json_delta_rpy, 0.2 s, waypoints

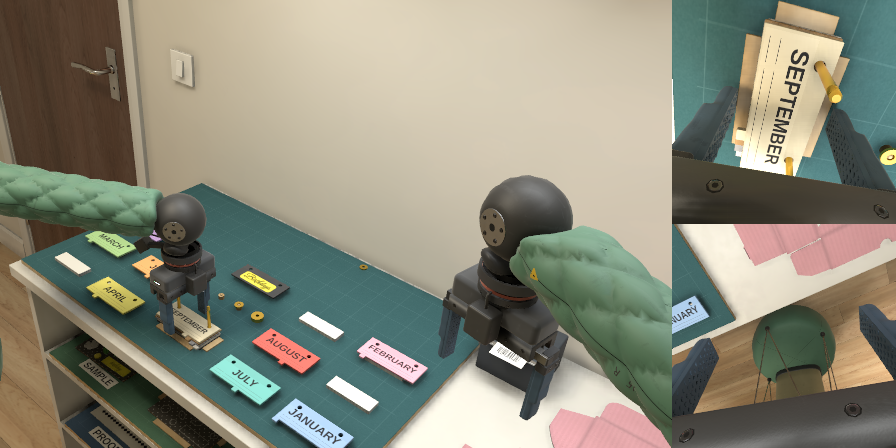R 651 -85 1090, 0 0 -100, 0 -100 0, 110. L 561 485 840, 0 0 -100, 98 21 0, 70. Camera 144 -369 1606, 58 64 -51, 77 -64 6

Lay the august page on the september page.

{"right": {"position": {"x": -0.3, "y": -0.1, "z": 0.2}, "rotation": {"roll": 0.1, "pitch": -0.1, "yaw": 0.0}}, "left": {"position": {"x": 0.0, "y": -0.2, "z": 2.2}, "rotation": {"roll": 0.0, "pitch": -0.3, "yaw": -0.3}}}
